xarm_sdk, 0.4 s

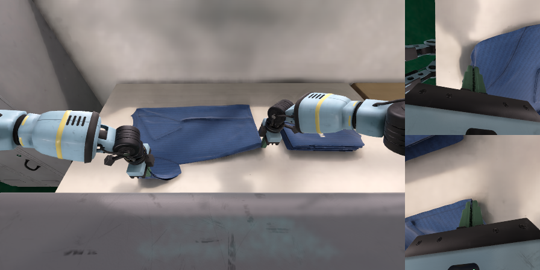R 504 -286 830, -1 0 -100, -100 1 1, 3. L 351 214 859, -1 -1 -100, 100 1 -1, 3. Base. Head 0 52. Camera 90 0 1433, 62 0 -79, 0 -100 0
right.set_servo_cartesian([504.2, -285.8, 829.9, 179.3, -0.1, -90.7])
right.set_gripper_position(20)
left.set_servo_cartesian([351.3, 214.1, 859.2, -179.7, 0.4, 90.7])
left.set_gripper_position(20)
base.move(0.0, 0.0, 0.0)
head.move(0.0, 52.0)

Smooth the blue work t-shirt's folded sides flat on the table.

right.set_servo_cartesian([514.2, -284.5, 839.3, 177.8, -0.1, -90.5])
right.set_gripper_position(21)
left.set_servo_cartesian([396.7, 216.0, 905.7, -179.5, 0.3, 90.7])
left.set_gripper_position(24)
